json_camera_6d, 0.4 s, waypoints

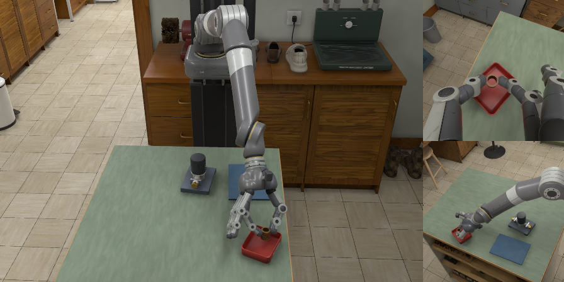R 152 250 1308, 12 97 -20, -97 8 -22, 20, tips 0 -25 175, 30 100 175, 0 18 178, -30 95 176. Camera 996, -2 -84 -54
{"arm": {"position": [0.152, 0.250, 1.308], "rotation": [0.202, -0.223, -0.954, -0.972, 0.078, -0.224], "gripper": 0.020, "thumb": [0.000, -0.025, 0.175], "index": [0.030, 0.100, 0.175], "middle": [0.000, 0.018, 0.178], "ring": [-0.030, 0.095, 0.176]}}

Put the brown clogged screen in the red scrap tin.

{"arm": {"position": [0.151, 0.253, 1.311], "rotation": [0.198, -0.218, -0.956, -0.973, 0.076, -0.219], "gripper": 0.005, "thumb": [0.000, -0.017, 0.173], "index": [0.030, 0.100, 0.175], "middle": [0.000, 0.006, 0.173], "ring": [-0.030, 0.095, 0.176]}}
